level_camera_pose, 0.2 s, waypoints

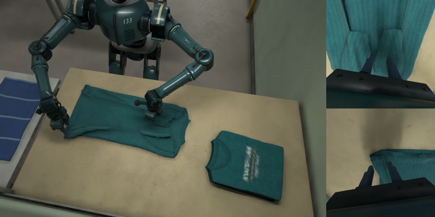R -507 1061 458, 0 99 -10, -6 10 99, 40. L -41 1076 527, 1 100 1, 42 -2 91, 35. Base. Camera 1934, 0 88 48, 100 -1 0
R373765364500599490494510599040 L490769382501600501542498591035 B500500500

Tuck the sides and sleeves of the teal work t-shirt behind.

R373768364500600492492508599040 L490771382
